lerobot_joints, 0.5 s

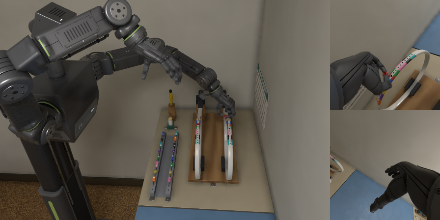R joints 161 31 -125 90 -60 76 -133, 484 -143 722, 0 0 -100, 100 0 0, 81, tips 13 -10 103, 18 89 104, 3 90 105, -11 90 102, -24 88 86. L joints 92 46 -106 79 77 -43 32, 654 248 319, -2 -2 -100, -98 18 1, 2, tips 14 -28 90, 15 -47 91, 5 -38 53, -9 -35 47, -18 -35 43. Torso joints 892. Base. Camera 683 -836 1097, -23 80 -56, 97 22 -8
{"right_j1.pos": 160.9, "right_j2.pos": 30.7, "right_j3.pos": -125.3, "right_j4.pos": 90.2, "right_j5.pos": -60.4, "right_j6.pos": 75.6, "right_j7.pos": -133.3, "right_grip.pos": 100, "right_thumb_x.pos": 12.5, "right_thumb_y.pos": -10.4, "right_thumb_z.pos": 103.3, "right_index_x.pos": 17.8, "right_index_y.pos": 89.0, "right_index_z.pos": 104.3, "right_middle_x.pos": 3.3, "right_middle_y.pos": 89.6, "right_middle_z.pos": 105.3, "right_ring_x.pos": -10.6, "right_ring_y.pos": 89.9, "right_ring_z.pos": 102.2, "right_little_x.pos": -23.7, "right_little_y.pos": 87.8, "right_little_z.pos": 85.8, "left_j1.pos": 92.2, "left_j2.pos": 45.5, "left_j3.pos": -105.5, "left_j4.pos": 78.8, "left_j5.pos": 76.6, "left_j6.pos": -43.4, "left_j7.pos": 31.8, "left_grip.pos": 2, "left_thumb_x.pos": 14.4, "left_thumb_y.pos": -27.8, "left_thumb_z.pos": 89.8, "left_index_x.pos": 15.5, "left_index_y.pos": -47.0, "left_index_z.pos": 91.2, "left_middle_x.pos": 5.2, "left_middle_y.pos": -37.6, "left_middle_z.pos": 52.8, "left_ring_x.pos": -8.8, "left_ring_y.pos": -35.1, "left_ring_z.pos": 47.0, "left_little_x.pos": -18.5, "left_little_y.pos": -35.3, "left_little_z.pos": 42.9, "t1.pos": 891.9, "forward.pos": 0.0, "left.pos": 0.0, "turn_left.pos": 0.0}

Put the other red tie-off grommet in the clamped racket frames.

{"right_j1.pos": 161.0, "right_j2.pos": 30.7, "right_j3.pos": -125.3, "right_j4.pos": 90.3, "right_j5.pos": -60.4, "right_j6.pos": 75.6, "right_j7.pos": -133.4, "right_grip.pos": 100, "right_thumb_x.pos": 12.5, "right_thumb_y.pos": -10.3, "right_thumb_z.pos": 103.3, "right_index_x.pos": 17.8, "right_index_y.pos": 89.0, "right_index_z.pos": 104.3, "right_middle_x.pos": 3.3, "right_middle_y.pos": 89.6, "right_middle_z.pos": 105.3, "right_ring_x.pos": -10.6, "right_ring_y.pos": 89.9, "right_ring_z.pos": 102.2, "right_little_x.pos": -23.7, "right_little_y.pos": 87.8, "right_little_z.pos": 85.8, "left_j1.pos": 89.4, "left_j2.pos": 42.5, "left_j3.pos": -105.2, "left_j4.pos": 72.7, "left_j5.pos": 76.3, "left_j6.pos": -40.9, "left_j7.pos": 29.5, "left_grip.pos": 0, "left_thumb_x.pos": 14.6, "left_thumb_y.pos": -32.1, "left_thumb_z.pos": 88.3, "left_index_x.pos": 16.7, "left_index_y.pos": -42.9, "left_index_z.pos": 88.8, "left_middle_x.pos": 5.2, "left_middle_y.pos": -37.6, "left_middle_z.pos": 52.7, "left_ring_x.pos": -9.0, "left_ring_y.pos": -35.3, "left_ring_z.pos": 46.7, "left_little_x.pos": -18.2, "left_little_y.pos": -35.4, "left_little_z.pos": 43.0, "t1.pos": 891.9, "forward.pos": 0.1, "left.pos": 0.0, "turn_left.pos": 0.0}
